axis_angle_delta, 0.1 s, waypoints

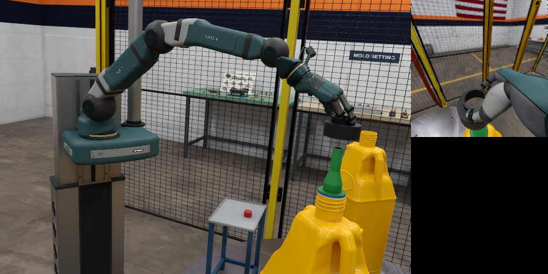R 726 414 1297, 14 64 -75, 98 -20 0, 34, tips 15 13 124, 15 81 125, 7 44 63. Base. Camera 1325 -381 1458, -81 53 -24, 53 85 6

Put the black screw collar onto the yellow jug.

position: 0.6 -0.3 -1.8; rotation: 0.36 -0.80 -0.47 0.4; gripper: 1.9; thumb: 0.1 1.7 -0.2; index: 0.2 -1.6 -0.2; middle: 0.0 0.0 0.0
